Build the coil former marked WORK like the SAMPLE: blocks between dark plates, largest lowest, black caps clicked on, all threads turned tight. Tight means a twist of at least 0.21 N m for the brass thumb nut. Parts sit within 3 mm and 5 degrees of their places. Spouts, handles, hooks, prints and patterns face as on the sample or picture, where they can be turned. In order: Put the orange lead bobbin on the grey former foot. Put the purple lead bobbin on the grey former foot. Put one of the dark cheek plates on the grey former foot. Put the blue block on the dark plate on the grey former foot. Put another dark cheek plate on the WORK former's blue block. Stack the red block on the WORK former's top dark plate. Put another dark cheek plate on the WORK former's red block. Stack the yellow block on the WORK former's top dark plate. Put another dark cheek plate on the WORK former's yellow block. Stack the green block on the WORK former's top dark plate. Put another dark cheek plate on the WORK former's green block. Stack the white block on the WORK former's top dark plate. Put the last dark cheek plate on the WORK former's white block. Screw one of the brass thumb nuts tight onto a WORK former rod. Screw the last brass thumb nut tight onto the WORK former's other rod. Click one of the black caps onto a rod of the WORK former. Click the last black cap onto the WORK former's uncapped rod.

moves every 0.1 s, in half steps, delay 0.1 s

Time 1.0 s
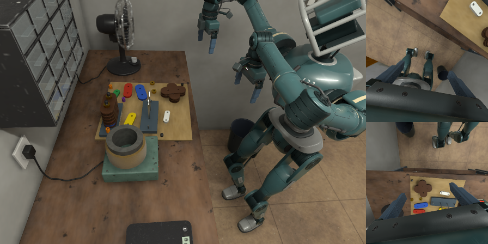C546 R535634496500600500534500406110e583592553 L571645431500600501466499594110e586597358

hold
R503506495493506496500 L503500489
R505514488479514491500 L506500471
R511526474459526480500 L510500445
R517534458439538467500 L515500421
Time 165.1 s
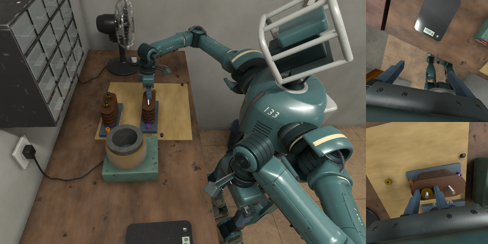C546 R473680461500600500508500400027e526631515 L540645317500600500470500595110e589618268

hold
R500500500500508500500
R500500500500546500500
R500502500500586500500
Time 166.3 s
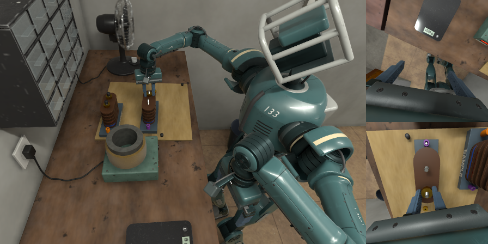C546 R473680461500600500400500497026e526631515 L540645317500600501470499596110e590617268

R500502500499610503500
R500502500501608502500
R500502500500608500500e500494500 Le500502500
R500502500500610500500
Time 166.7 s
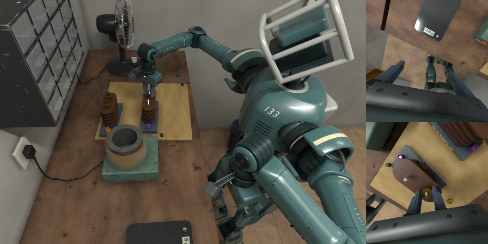C546 R473680461500600500428500569026e526631515 L540645317500600500470499595110e590618268

R500502500500610500500
R500502500500610500500
R500502500501610502500
R500502500501610502500
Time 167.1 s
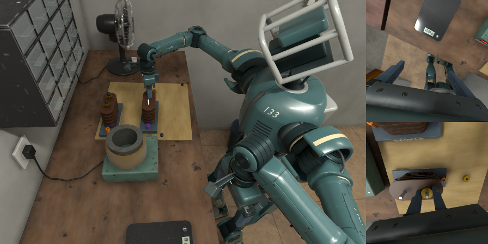C546 R473680461500600500510500599026e526631515 L540645317500600500470500595110e589618268

R500502500498610501500
R500502500498610501500
R500502500498610501500e500494500 Le502500499
R500502500498606501500
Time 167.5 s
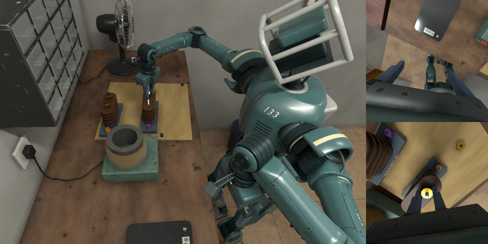C546 R473680461500600500572500569026e526631515 L540645317500600500470500595110e589618268

R500500500498590501500
R500500500500568500500
R498500501502536499500
R498500501500516500500
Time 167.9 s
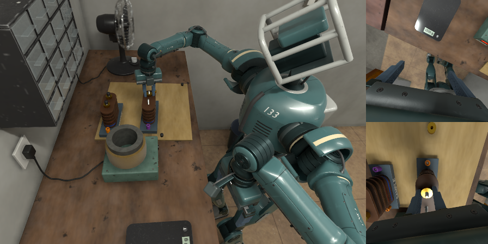C546 R473680461500600500598500520027e526631515 L540645317500600501470500595110e590618268

hold
hold
R500500500500534500500
R500500500500560500500
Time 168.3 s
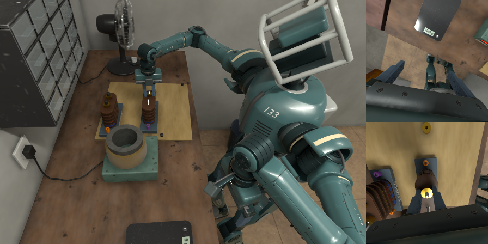C546 R473680461500600500600500509027e526631515 L540645317500600500470500595110e590618268

R500500500500546500500
hold
hold
hold
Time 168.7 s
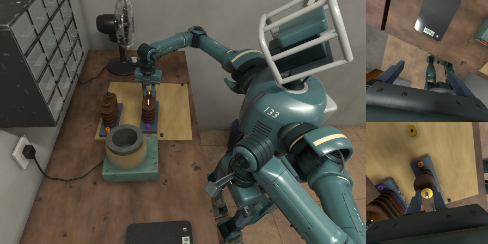C546 R473680461500600500599500489026e526631515 L540645317500600500470500595110e589618268

R500500500500500500514
hold
hold
hold
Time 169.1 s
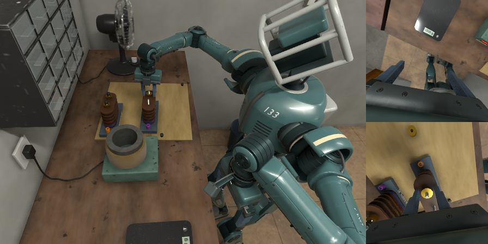C546 R473680461500600500599500489040e526631515 L540645317500600500470500595110e589618268

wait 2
R499484504500492500500
R500470513500478500500
R501464527500454500500
R501470542500430500500
